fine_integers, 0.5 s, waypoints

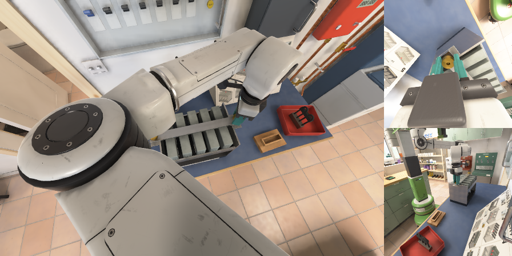R 730 38 239, 0 0 -100, -97 23 0, 29. Camera 502 197 649, 41 1 -91, 3 -100 0
72987,3801,23941,-19491,24628,-20,2891

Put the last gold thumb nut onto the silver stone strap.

72881,3919,23991,-2686,31239,118,2012
